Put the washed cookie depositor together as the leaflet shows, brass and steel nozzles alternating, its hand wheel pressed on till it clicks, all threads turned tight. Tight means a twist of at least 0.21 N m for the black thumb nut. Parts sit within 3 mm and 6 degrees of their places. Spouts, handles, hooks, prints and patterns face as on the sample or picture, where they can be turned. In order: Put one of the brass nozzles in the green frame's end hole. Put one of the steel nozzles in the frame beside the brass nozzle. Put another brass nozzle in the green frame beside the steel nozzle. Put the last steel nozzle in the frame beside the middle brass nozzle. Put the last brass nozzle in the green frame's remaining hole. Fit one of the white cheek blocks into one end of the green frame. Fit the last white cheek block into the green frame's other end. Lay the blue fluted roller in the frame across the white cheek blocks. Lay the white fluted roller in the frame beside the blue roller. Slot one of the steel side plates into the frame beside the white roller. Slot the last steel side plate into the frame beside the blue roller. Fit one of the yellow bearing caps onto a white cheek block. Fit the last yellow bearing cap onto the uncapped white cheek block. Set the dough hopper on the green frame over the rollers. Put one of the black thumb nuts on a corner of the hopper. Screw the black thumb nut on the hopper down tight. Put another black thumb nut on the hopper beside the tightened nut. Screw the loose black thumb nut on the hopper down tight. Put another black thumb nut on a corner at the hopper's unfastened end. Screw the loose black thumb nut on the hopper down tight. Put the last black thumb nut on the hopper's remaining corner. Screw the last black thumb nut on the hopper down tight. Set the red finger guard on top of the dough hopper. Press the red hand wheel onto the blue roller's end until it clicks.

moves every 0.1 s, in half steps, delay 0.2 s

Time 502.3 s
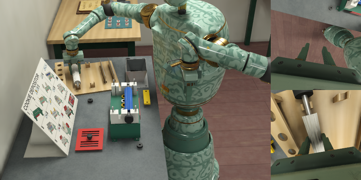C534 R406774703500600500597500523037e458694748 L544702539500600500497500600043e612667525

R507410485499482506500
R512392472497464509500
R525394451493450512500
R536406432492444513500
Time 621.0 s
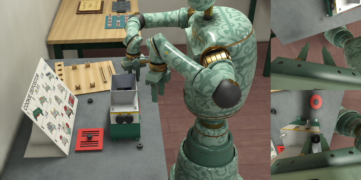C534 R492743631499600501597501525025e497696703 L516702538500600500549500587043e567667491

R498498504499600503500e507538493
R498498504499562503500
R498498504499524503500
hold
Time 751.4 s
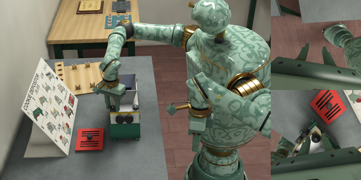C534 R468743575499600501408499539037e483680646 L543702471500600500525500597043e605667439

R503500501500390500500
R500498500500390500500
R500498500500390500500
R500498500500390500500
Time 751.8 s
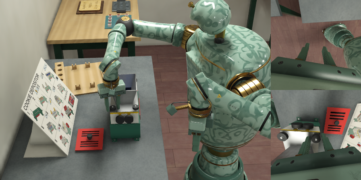C534 R468743575499600501409499459037e483676645 L543702471500600500525500597043e605667439

R503500501500390500500
R502500499500390500500
R500498500500392500500
R500498500500398500500
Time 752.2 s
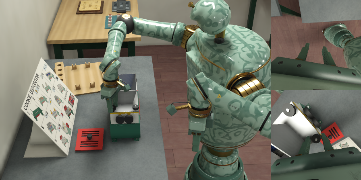C534 R468743575499600500469500405037e484673644 L543702471500600500525500597043e605667439

R501498502500436500500
hold
hold
R500500500500500500500
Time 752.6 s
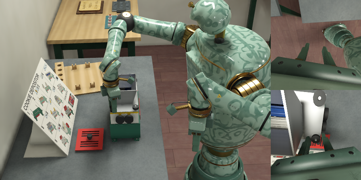C534 R468743575499600500536501407037e484671644 L543702471500600500525500597043e605667439

hold
hold
R501498502500544500479
R501498502500588500500
R500500500500604500500
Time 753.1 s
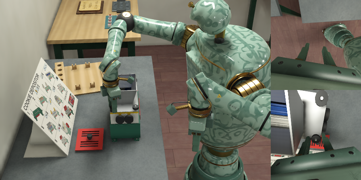C534 R468743575499600500533501406037e484671644 L543702471500600500525500597043e605667439

R501500502500604500500
R501500502500604500500
R501500502500604500500e498520504
R501500502500606500500
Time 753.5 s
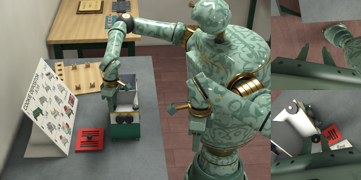C534 R468743575499600500467500406027e484673644 L543702471500600500525500597043e605667439

R501500502500606500500
R501500502500606500500
R502500503500604500500
R502500503500604500500
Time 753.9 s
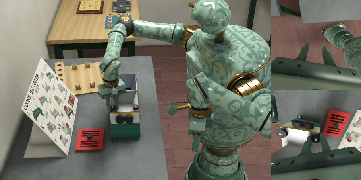C534 R468743574498600501406499466027e483677645 L543702471500600500525500597043e605667439

R502500503500604500500
R502500503500606500500
R502500503500606500500
R502500503500606500500
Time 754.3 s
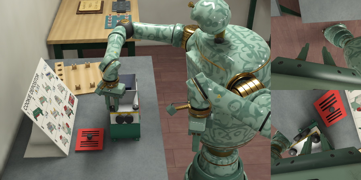C534 R468743574499600501409498542027e483680645 L543702471500600500525500597043e605667439

R502500503500604500500
R502498503500604500500
R502498503500606500500
R502498503500606500500e501530502
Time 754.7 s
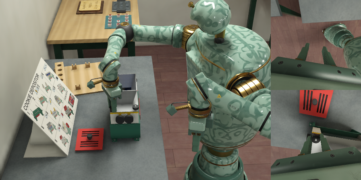C534 R468743574499600501466499594027e483684646 L543702471500600500525500597043e605667439

R504498502500604500500
R501500502500606500500
R499500503501606502500
R499500503501608502500
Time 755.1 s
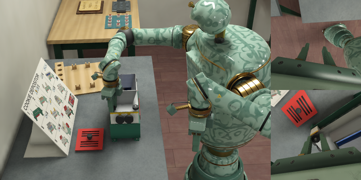C534 R469743574499600500542500591026e483690646 L543702471500600500525500597043e605667439

R501500504500602500500
R502500503500568500500
hold
R503500501500508500500
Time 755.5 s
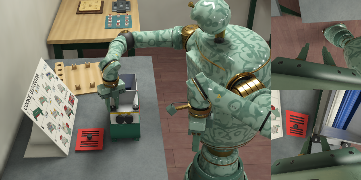C534 R468743575499600501591501541028e483695646 L543702471500600500525500597043e605667439

hold
R501500502500506500500
R501500502500528500500
R501500502500548500500
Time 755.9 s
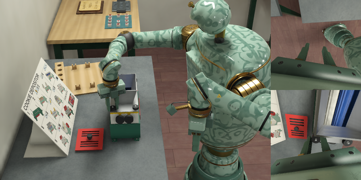C534 R468743575498600501593501536027e483695646 L543702471500600500525500597043e605667439

R501500502500536500500
hold
hold
R502500499500526500500
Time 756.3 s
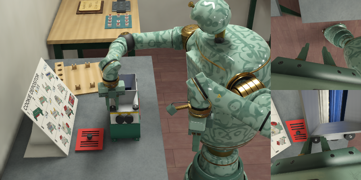C534 R468743575499600501599501514026e484697646 L543702471500600500525500597043e605667439

R502500499500548500500
R501500502500536500500
hold
hold
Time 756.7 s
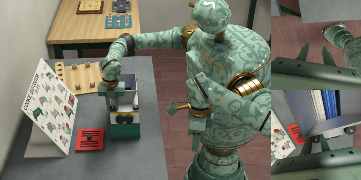C534 R468743575499600501600501494026e484698645 L543702471500600500525500597043e605667439

R501500502500504500512
hold
hold
R500498500
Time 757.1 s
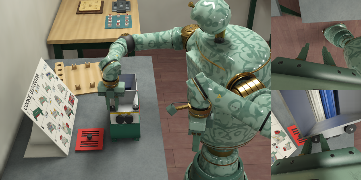C534 R468743575499600501600501492037e484698645 L543702471500600500525500597043e605667439

R500494500
R500472500
R494452499500498500500
R467450491500486500500
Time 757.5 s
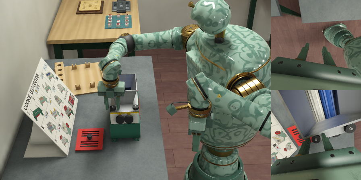C534 R468742575499600501600501491037e484698645 L543702471500600500525500597043e605667439

R440464483499472498500
R419502478499464498500
R411544476498458501500
R420574479498454501500
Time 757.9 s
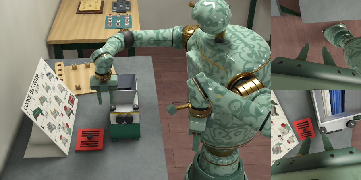C534 R459733572500600501600500505037e482691642 L543702471500600499525501597043e605667439

R435588484498454501500
R453598488498456501500
R470602491498462501500
R485588496499474503500
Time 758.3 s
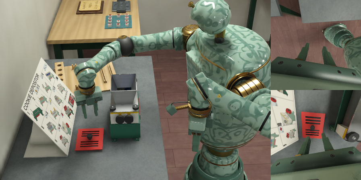C534 R443749568501600500593499537037e482694631 L543702471500600499525501597043e605667439

R497564499499486503500
R501534502
hold
R500502500500500500500
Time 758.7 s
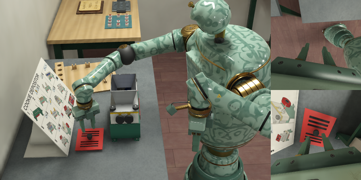C534 R440766567500600500585499552037e483703626 L543702471500600499525500597043e605667439

hold
hold
hold
hold
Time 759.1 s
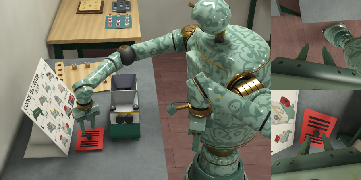C534 R440767567500600500585500552037e484704625 L543702471500600500525500597043e605667439

R504518499500498500511
R504536499
R502542499
R500538500
R501530502
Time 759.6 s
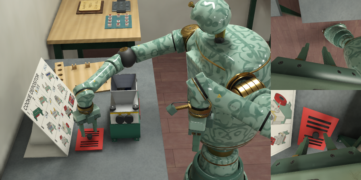C534 R441772567501600500585499553048e484706625 L543702471500600500525500597043e605667439

R501520502
R502510499
hold
R500500500
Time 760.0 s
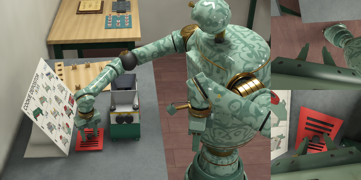C534 R441778567501600500585499553048e485709623 L543702471500600500525500597043e605667439

hold
R501498502500500500462
hold
hold
R500500500
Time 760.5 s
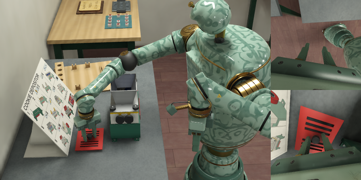C534 R441778567500600500585500553024e485710623 L543702471500600500525500597043e605667439

R500494500
R500466500
R500432500
R502404499
R500388500
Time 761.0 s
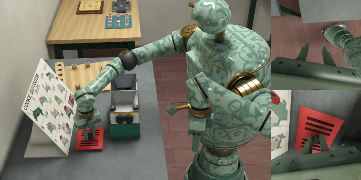C534 R441777567500600500585499553022e485708624 L543702471500600500525500597043e605667439

R500380500500500500500
R501380502
R506380505
R512382511e497440514
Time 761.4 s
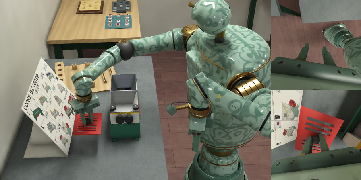C534 R440752567500600500585500553022e482696627 L543702471500600500525500597043e605667439

R524388525
R537398540
R553418560
R568440575
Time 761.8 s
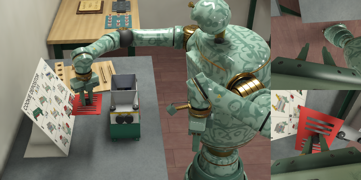C534 R443727570499600500585500553022e481682632 L543702471500600500525500597043e605667439

R575460582
R576476579
R556510557
R530538530
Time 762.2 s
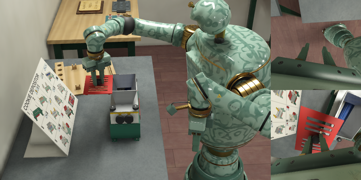C534 R456713585499600500585501553022e485675650 L543702471500600500525500597043e605667439

R511534512
hold
hold
hold
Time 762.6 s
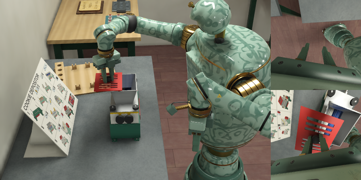C534 R464718593500600500585500553022e488679660 L543702471500600500525500597043e605667439

hold
R521502513
R541502525
R554502533
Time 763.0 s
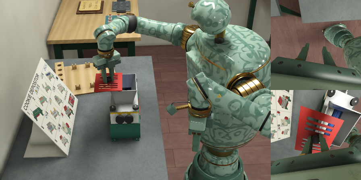C534 R464718593500600500585500553022e488679660 L543702471500600500525500597043e605667439

R558504535
R553506532
R542508527
R526512516
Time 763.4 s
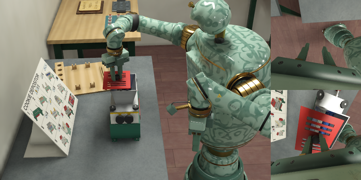C534 R473719598500600500585500553022e491681668 L543702471500600500525500597043e605667439

R509514506502500499500
R500514500
R499512498
R500508500
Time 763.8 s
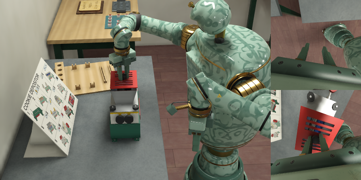C534 R480722603500600500585500553022e494683673 L543702471500600500525500597043e605667439

R501504502
R501502502
hold
hold
